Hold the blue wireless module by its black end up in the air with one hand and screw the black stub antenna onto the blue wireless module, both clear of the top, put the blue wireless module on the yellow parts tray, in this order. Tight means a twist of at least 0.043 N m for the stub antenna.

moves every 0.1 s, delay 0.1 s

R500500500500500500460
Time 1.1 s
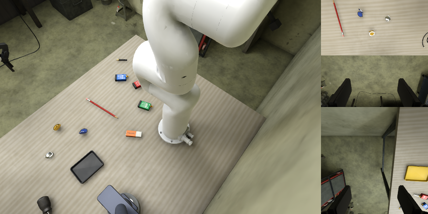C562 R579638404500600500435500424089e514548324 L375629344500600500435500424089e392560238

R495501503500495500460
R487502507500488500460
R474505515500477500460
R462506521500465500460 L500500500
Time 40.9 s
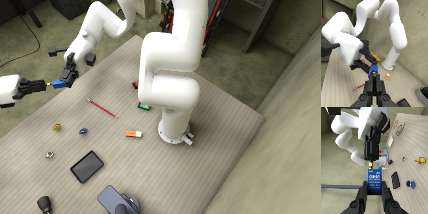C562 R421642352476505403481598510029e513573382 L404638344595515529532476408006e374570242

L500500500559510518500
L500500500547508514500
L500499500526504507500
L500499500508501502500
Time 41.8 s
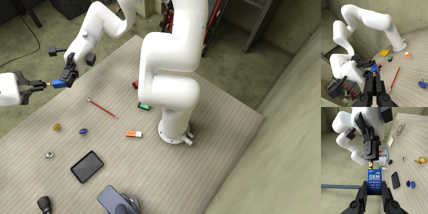C562 R421642352477505403481598510029e513573382 L404638344595515529515558420006e372570241

hold
hold
hold
L500500500488498496500
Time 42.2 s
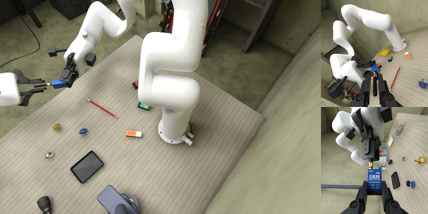C562 R421642352477505403481598510029e513573382 L404638344595515529515558420017e372570241

L500500500467495490500
L500500500449493484500
L500500500442491482500e507499504
L499500500441491482500
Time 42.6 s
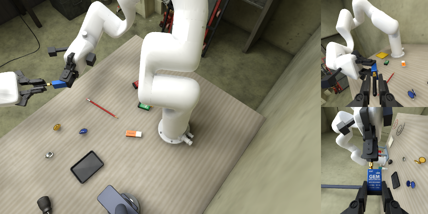C562 R421642352477505403481598510029e513573382 L404638344595514528527512404017e374570242

L500499500441491482500
L500500500441491482500
L500501500441491482500
L501500500441491482500
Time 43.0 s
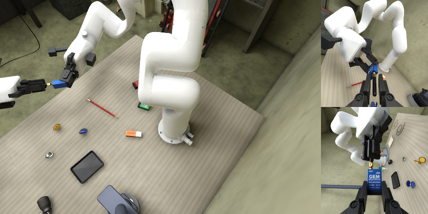C562 R421642352477505403481598510029e513573382 L404638344595515529531434431017e375570243

L501500500441491482500
L500500500442491482500
L500500500442491482500
L500500500441491482500
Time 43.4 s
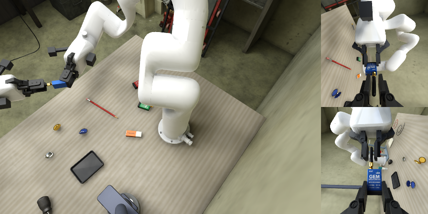C562 R421642352477505403481598510029e513573382 L404638344595514529514401505017e376569243

L500500500441491482500
L500500500441491482500
L500500500441491482500
L500500500441491482500
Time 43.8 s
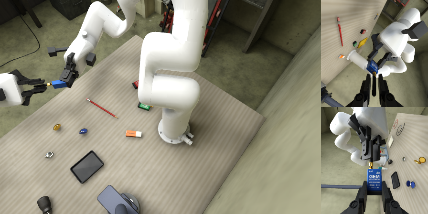C562 R421642352477505403481598510029e513573382 L404638344595515529490428569017e377569244

L500500500442491482500
L499500500442491482500
L499500500442491482500e506500504
L501500500441492482500
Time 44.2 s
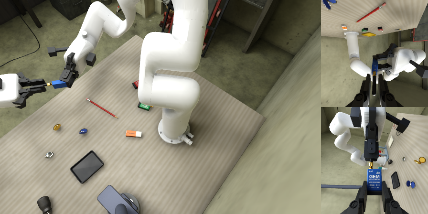C562 R421642352477505403481598510029e513573382 L403638344595515529469514594017e379569245

L501499500441492482500
L499500500441491482500
L500500500441491482500
L500500500442491482500
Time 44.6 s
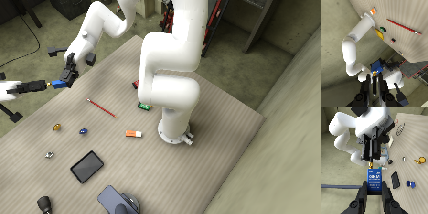C562 R421642352477505403481598510029e513573382 L404638344595515528471577557017e380569246

L500500501442491482500
L500500500441491482500
L500500500441491482500
L500500500453493486500
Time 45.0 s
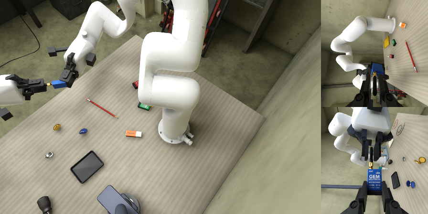C562 R421642352477505403481598510029e513573382 L404638344595514528491598480017e381569246

L501500500475496492500
hold
L500500500499500500500
hold
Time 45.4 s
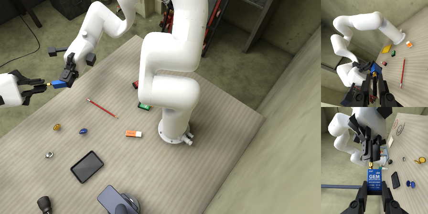C562 R421642352477505403481598510029e513573382 L404638344595514529506581441017e381569246

hold
L500500500500500500484
hold
hold
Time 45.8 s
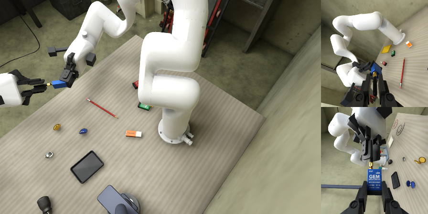C562 R421642352477505403481598510029e513573382 L404638344595515528505581441015e382569246

hold
hold
hold
hold
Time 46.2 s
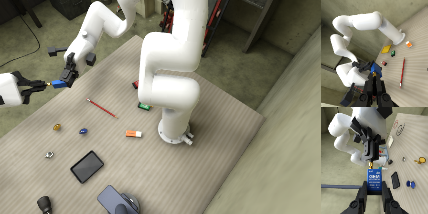C562 R421642352477505403481598510029e513573382 L404638344595515528505581441007e382569246

hold
L500500500504501501500
L500500500523503507500
L500500500543507513500
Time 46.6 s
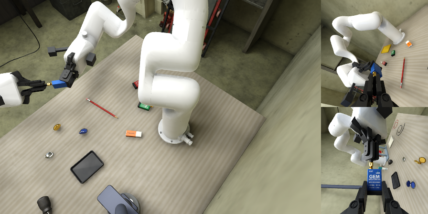C562 R421642352476505403481598510029e513573382 L404638344595515528503583445006e381569246

L500499500556509517500
L500500500558509517500
L500500500559509517500
L500500500559509518500
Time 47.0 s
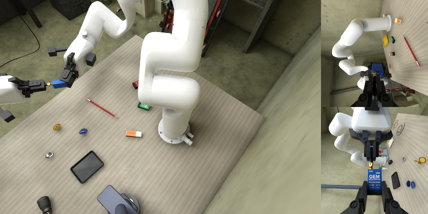C562 R421642352476505403481598510029e513573382 L404638344595515528480597516006e380569246

L500499500559509518500
L500499500559509518500e500500500
L500500500559509518500
L500500500559509518500
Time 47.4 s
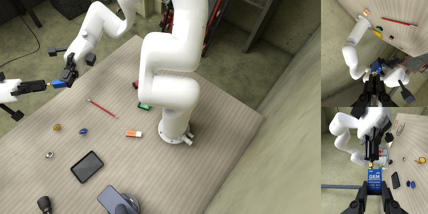C562 R421642352477505403481598510029e513573382 L404638344595515528468539586006e380569245

L500499500559509517500
L500500500559509517500
L500500500559509517500
L500500500559509518500
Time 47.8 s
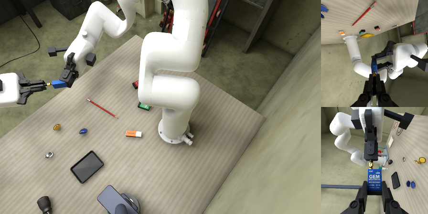C562 R421642352476505403481598510029e513573382 L404638344595515529477467592006e379569245

L500500500559509518500
L500499500559509518500
L500500500559509518500
L500500500559509518500
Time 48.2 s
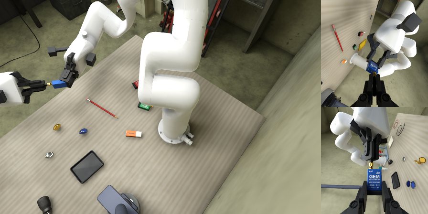C562 R421642352477505403481598510029e513573382 L404638344595515528503408540006e377569244

L500500500560509518500
L500500500560509518500e499500500
L500500500558509517500
L500500500559509518500
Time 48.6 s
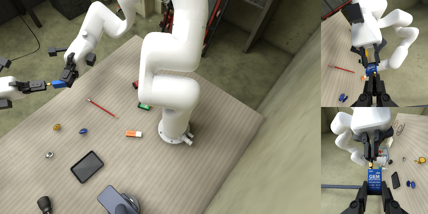C562 R421642352477505403481598510029e513573382 L404638344595515529528417452006e376569243

L500500500559509518500
L500499500560509518500
L500500500559510518500
L500500500559510518500
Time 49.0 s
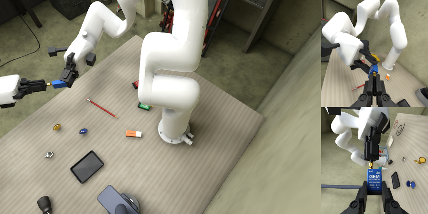C562 R421642352477505403481598510029e513573382 L404638344595515529531486406006e374570242

L500500500559509518500
L500500500555509516500
L500499500537506511500
hold
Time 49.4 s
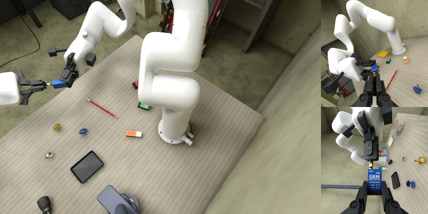C562 R421642352476505403481598510029e513573382 L404638344595515528517552416006e373570241

L500499500503500501500
L500500500
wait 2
L500500500500500500510
hold
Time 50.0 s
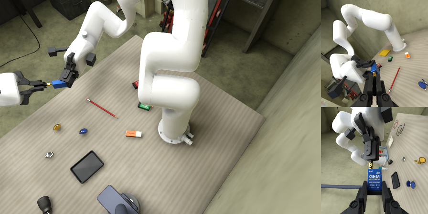C562 R421642352477505403481598510029e513573382 L404638344595515529515558420006e373570241

hold
hold
hold
hold
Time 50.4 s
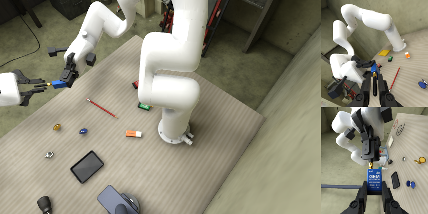C562 R421642352477505403481598510029e513573382 L404638344595515529515558420016e373570241

L500500500489498496500
L500500500468495490500
L500500500451493485500
L500500500444492483500
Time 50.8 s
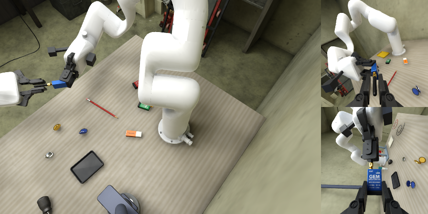C562 R421642352477505403481598510029e513573382 L404638344595515529523533408016e373570241

L500500500443491482500
L501500500443491482500
L500500500442491483500
L499500500442491483500e507499504
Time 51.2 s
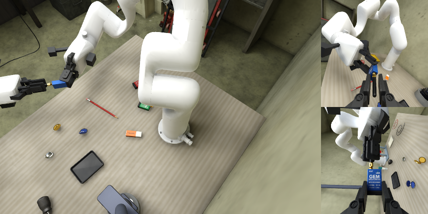C562 R421642352477505403481598510029e513573382 L404638344595515529532446422016e374570242

L500499500443491482500
L500500500444491482500
L500501500443491482500
L501500500443492483500
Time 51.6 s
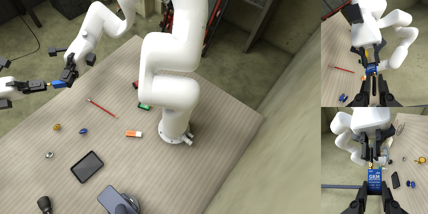C562 R421642352477505403481598510029e513573382 L404638344595515529521405478016e376569243

L501500500443492483500
L499500500444491483500
L499500500443491482500
L500500500442491482500
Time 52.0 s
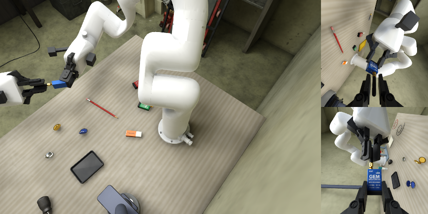C562 R421642352477505403481598510029e513573382 L404638344595515529497416553016e377569244

L501500500443492482500
L500500500443491483500
L499500500443491483500
L500499500443491483500
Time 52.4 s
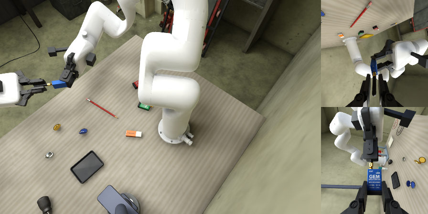C562 R421642352477505403481598510029e513573382 L404638344595515529472490596016e378569244

L501500500442492482500
L499500500443491482500
L499501500454493486500
L501499500476497493500
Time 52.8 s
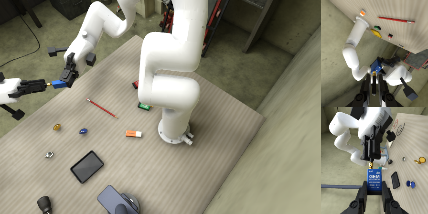C562 R421642352477505403481598510029e513573382 L404638344595515529469562572016e379569245

L501499500493499498500
hold
hold
L500500500500500500484
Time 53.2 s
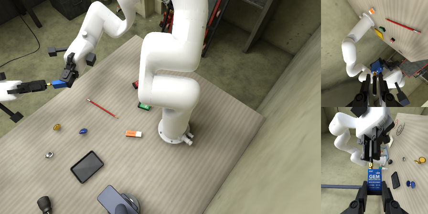C562 R421642352477505403481598510029e513573382 L404638344595515529469567567017e379569245

hold
hold
hold
hold
hold
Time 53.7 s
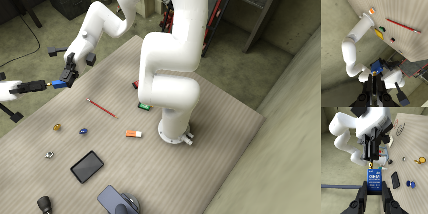C562 R421642352477505403481598510029e513573382 L404638344595515529469568567007e379569245

hold
hold
L500500500504501501500
L500500500522504507500
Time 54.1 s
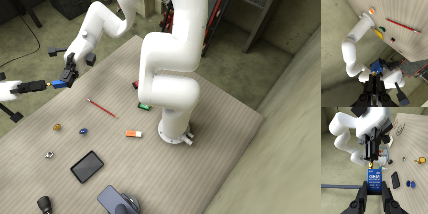C562 R421642352477505403481598510029e513573382 L404638344595515529469568567006e379569245

L500500500543507513500e501500501
L500500500556509517500
L501500500559509518500
L500500500559509518500
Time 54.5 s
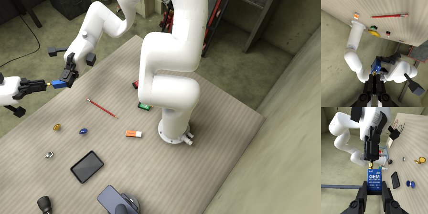C562 R421642352477505403481598510029e513573382 L404638344595515528469524592006e379569245

L500500500559509518500
L500500500559509518500
L500500500559509517500
L500500500559509517500
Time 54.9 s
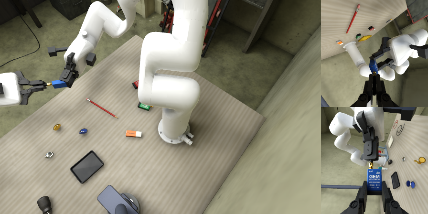C562 R421642352476505403481598510029e513573382 L404638344595515529488435575006e378569244

L500500500559509518500
L500499500559509518500
L500499500559509518500
L500500501559509518500
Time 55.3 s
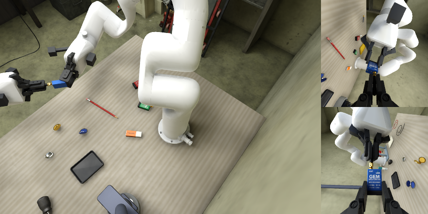C562 R421642352476505403481598510029e513573382 L404638344595515528511402515006e377569243

L500500501559509518500
L500500500559509517500
L500499500556509517500e499500500
L501499500537506511500
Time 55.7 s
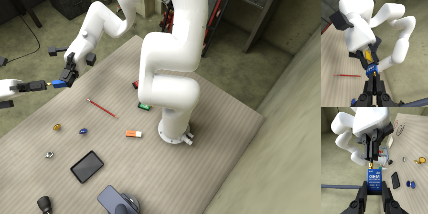C562 R421642352476505403481598510029e513573382 L404638344595515528531434432006e375570243

hold
R500500500500500500500
hold
L500500500
L500500500504501501500
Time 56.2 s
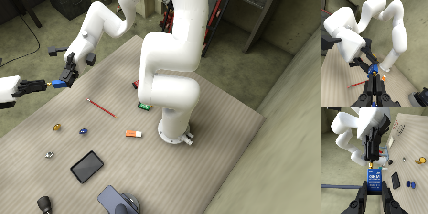C562 R421642352476505403481598509029e513573382 L404638344595515528532453418006e375570243

L500500500510501503500
L500500500515502504500
L500500500517503504500
L500500500517503505500
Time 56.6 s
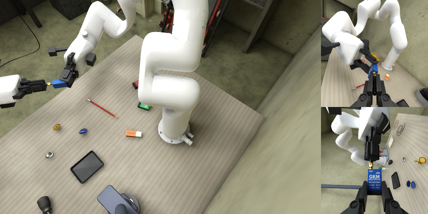C562 R421642352476505403481598510029e513573382 L404638344595515528532469410006e375570243

L500500500517503505500
L500499500517502505500
L500500500517502505500
L500500500517503505500
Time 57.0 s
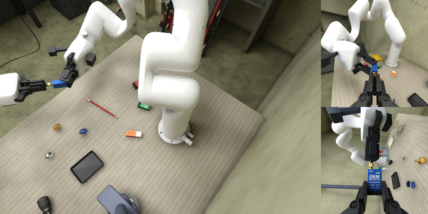C562 R421642352476505403481598510029e513573382 L404638344595515529530490405006e374570242

L500500500517503505500
L500500500513502504500
L500500500507501502500
hold
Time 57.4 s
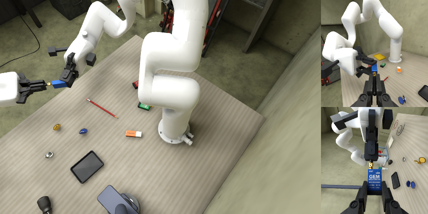C562 R421642352476505403481598510029e513573382 L404638344595515529527511404006e374570242

hold
hold
hold
L500500500500500500512
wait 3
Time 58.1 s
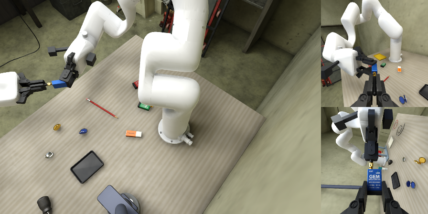C562 R421642352476505403481598510029e513573382 L404638344595514529527511404008e374570242

hold
hold
L494499498500500500516
L484498495
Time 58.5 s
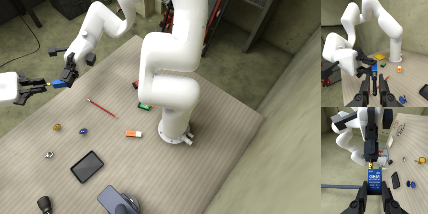C562 R421642352476505403481598510029e513573382 L404638344595514528527511404018e374570242

L471496492
L464495489
R505502502502501501500 L467494490
R513504507505503502500 L476496492
